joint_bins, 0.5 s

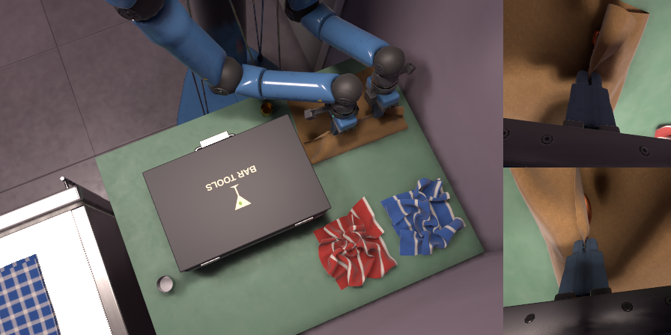R joints -55 21 90 -7 -106 -38, 383 172 47, 15 0 -99, -99 -2 -15, 2. L joints 20 -13 130 5 -101 -107, 379 304 47, 27 1 -96, 96 2 27, 2. Torso joints 632. Base. Camera 674 -210 1339, -21 8 -97, 37 93 0

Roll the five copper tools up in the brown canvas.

124 123 125 132 132 134 0 127 125 122 122 123 127 0 128 128 128 128
